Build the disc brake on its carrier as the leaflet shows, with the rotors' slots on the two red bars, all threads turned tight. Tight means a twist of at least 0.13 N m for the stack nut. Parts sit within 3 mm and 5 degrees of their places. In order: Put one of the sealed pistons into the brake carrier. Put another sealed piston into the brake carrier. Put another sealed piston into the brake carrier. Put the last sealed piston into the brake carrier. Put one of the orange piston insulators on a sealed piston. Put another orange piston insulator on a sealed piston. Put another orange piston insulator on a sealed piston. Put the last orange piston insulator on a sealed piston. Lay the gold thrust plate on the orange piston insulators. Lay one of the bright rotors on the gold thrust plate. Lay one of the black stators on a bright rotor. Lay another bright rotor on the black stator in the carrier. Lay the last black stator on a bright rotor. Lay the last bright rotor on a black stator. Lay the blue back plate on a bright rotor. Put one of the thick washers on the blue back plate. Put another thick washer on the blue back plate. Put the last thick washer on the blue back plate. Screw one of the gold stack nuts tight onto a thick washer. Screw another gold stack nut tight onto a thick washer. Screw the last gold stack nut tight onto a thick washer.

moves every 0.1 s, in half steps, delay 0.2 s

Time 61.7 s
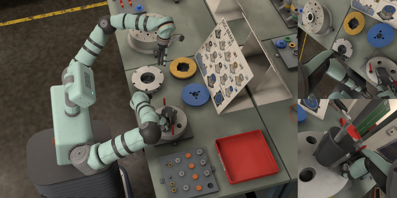C553 R486899508505600501584497446017t513525604i518555605m503555605e475823455 L490847566490569428519431431081t513510603i518411604m503410605e426810598

Rt501507498i500493498
Rt501508498i499492498
Rt502510498
Rt501506499i500494499m500498500
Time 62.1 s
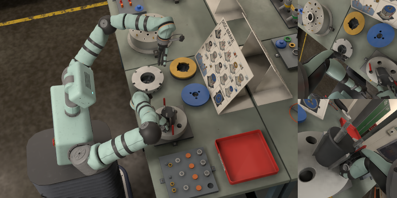C553 R486899508504600501584497446017t513525604i518555605m503555605e475823455 L490847566490569428519431431081t513510603i518411604m503410605e426810598

R497500497498498499500t500502500i500498500m500499500
R498500499498494499500t500499500i501500500m500501500
R498500499500494500500t500498500i500501500
R498498499500496500500t500497500i500501500m500502500
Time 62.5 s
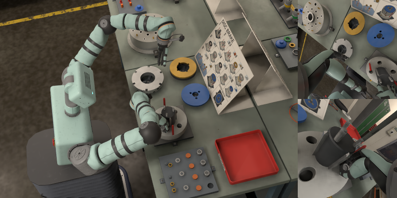C553 R486899508505600500585496447018t513525604i518556606m503555605e475823455 L490847566490569428519431431081t513510603i518411604m503410605e426810598

R498488499500496500500t499496500i500502499m500502499e501502496
R497472497t499492500i500505499m500506500e498494490
R497450497m500505500
R500432497
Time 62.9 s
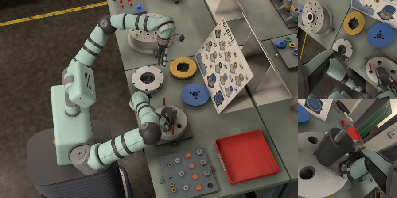C553 R486898508505600500587496450023t513522604i518558605m503558604e475823454 L490847566490569428519431431081t513510603i518411604m503410605e426810598

R506420490
R514418478500498500500
R527432463500496500500i499500500
R542452446499494502500
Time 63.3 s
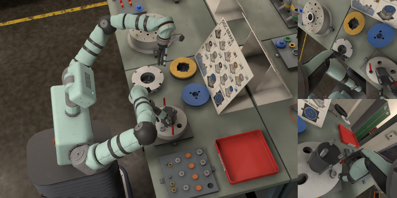C553 R487883507505600501587496451033t512516604i518562605m503562605e471815450 L490847566490569428519431431081t513510603i518411604m503410605e426810598

R555478431499494502500
R565502422499492502500
R571520416499492502500
R569528414500492500500
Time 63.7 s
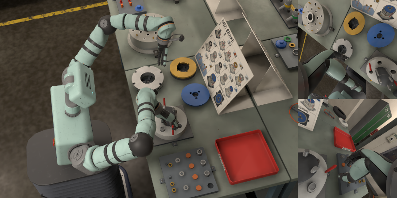C553 R498875495503600501589497455033t512516604i517562605m503562605e468811435 L490847566490569428519431431081t513510603i518411604m503410605e426810598

R568534416500490500500
R568538416500490500500
R567540417500492500500
R567542420499492502500
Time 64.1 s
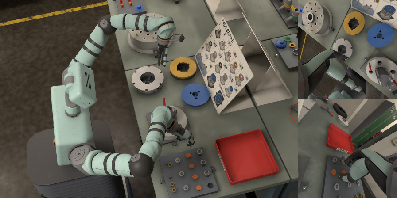C553 R513882476502600501592499461033t512516604i517562605m503562605e467818417 L490847566490569428519431431081t513510603i518411604m503410605e426810598

R564542423499492502500
R559542429498492499500
R547536443500494497500
R534530458501496498500
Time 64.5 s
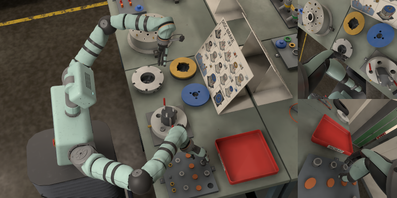C553 R528892458500600500595500467033t512516604i517562605m503562605e466827406 L490847566490569428519431431081t513510603i518411604m503410605e426810598

R519522475
R509514489500498500500
R503506497
hold
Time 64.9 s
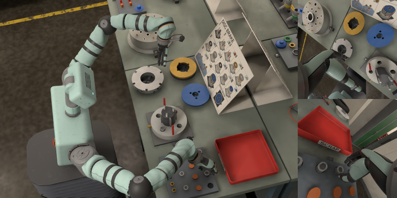C553 R535899450500600500595500470033t512516604i517562605m503562605e465832402 L490847566490569428519431431081t513510603i518411604m503410605e426810598

hold
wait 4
R497496503
hold
hold
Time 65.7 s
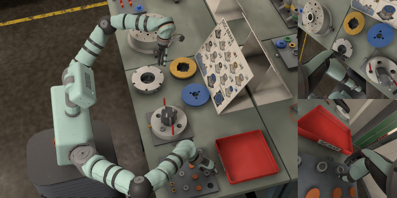C553 R535899450500600500596500471033t512516604i517562605m503562605e466832402 L490847566490569428519431431081t513510603i518411604m503410605e426810598

hold
R497502500t500501500
R497510500t501505500i500498500m501499500
R497518500t500502500i500499500
R497522500t500502500
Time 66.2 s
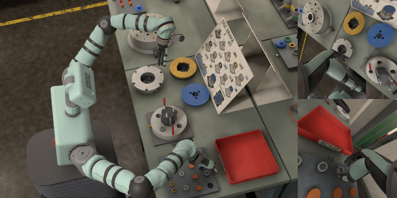C553 R535900450500600500596500471033t512516604i517562605m503562605e466833402 L490847566490569428519431431081t513510603i518411604m503410605e426810598

R499516502t500506499i500496500m500498500
R497510500t500501500i501500500m500501500
R497502500498500499500t500504499i500497500m500499500
Rt500497500i500501500
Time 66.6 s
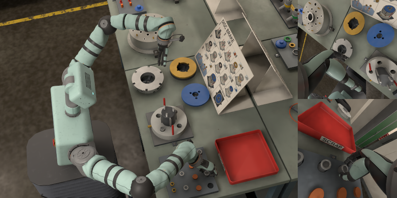C553 R535904450500600500596500471028t513520604i517560605m504561605e467835402 L490847566490569428519431431081t513510603i518411604m503410605e426810598

hold
hold
R497498500500502500500t500499501
R497498500500506500500t500503501i500496501m500496501
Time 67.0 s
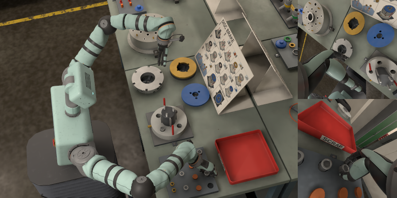C553 R535905450500600500596500471027t513520604i518560605m504560605e467835403 L490847566490569428519431431081t513510603i518411604m503410605e426810598

R498496499500506500500i500496500
R497496500501504498500t500505500i500495500m500495500
R497496500501506498500t500502499i500498499m500499499
R497496500500506500500t500506498i500496499m500498499
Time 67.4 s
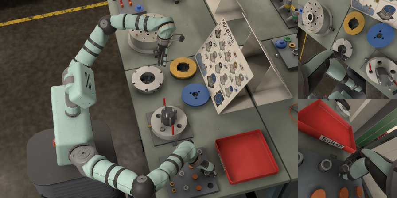C553 R535905450500600500595500468024t513521605i518557606m504558606e467835403 L490847566490569428519431431081t513510603i518411604m503410605e426810598

R497492500t501510498i500494499m500497499
R497486500t501510497i500493498
R497476500t501509498
R497468500t501509498i499493498m500496499
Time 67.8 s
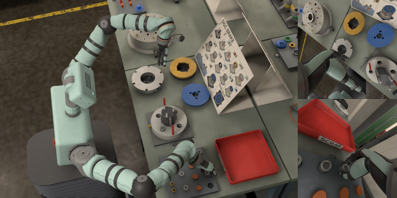C553 R535905450500600500594500465019t513524604i518555605m504556605e468835404 L490847566490569428519431431081t513510603i518411604m503410605e426810598

R496458505
R495452509
R487448524500502500500
R481448540500504500500
